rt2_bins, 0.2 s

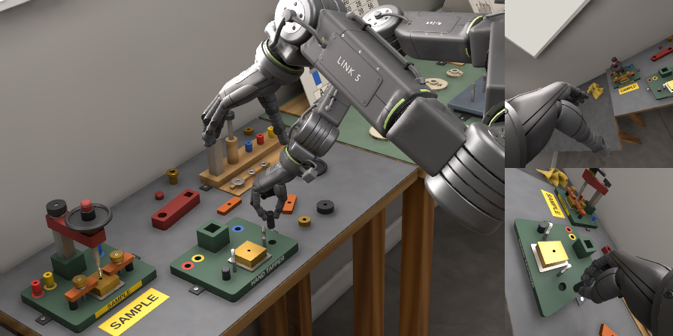R 532 -88 76, 0 0 -100, 99 12 0, 8, tips 13 29 104, 20 50 105, 6 50 105, -9 35 47, -18 35 43. L 441 311 471, 0 0 -100, -100 0 0, 81, tips 13 10 103, 18 -89 104, 3 -90 105, -11 -90 102, -24 -88 86. Base. Camera 135 1287 1010, 26 -83 -50, -96 -26 -7

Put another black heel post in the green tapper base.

0 127 133 121 128 128 128 255 128 128 128 128 128 128 128 128 128 128 128 128 128 128 128 128 128 128 128 128 128 0 128 128 128 128 128 128 128 128 128 128 128 128 128 128 128 128 128 128
